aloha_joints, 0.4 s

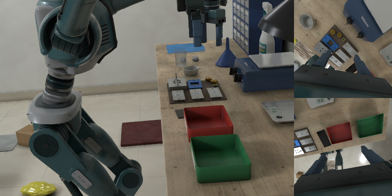R joints -28 131 44 103 126 -89 38, 411 -284 294, 0 0 -100, 0 -100 0, 110. L joints 104 25 -95 82 -77 93 -89, 511 100 192, 0 0 -100, 55 -83 0, 72. Torso joints 357. Base. Camera 292 -1444 549, -2 94 -34, 100 0 -8
[1.817, 0.432, -1.660, 1.433, -1.353, 1.619, -1.559, 0.65, -0.490, 2.285, 0.764, 1.797, 2.202, -1.559, 0.657, 1.00, 0.357, 0.000, 0.000, 0.000]

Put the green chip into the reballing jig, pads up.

[1.765, 0.432, -1.762, 1.431, -1.383, 1.492, -0.870, 0.26, -0.489, 2.286, 0.764, 1.795, 2.203, -1.561, 0.656, 1.00, 0.357, 0.000, 0.000, 0.000]
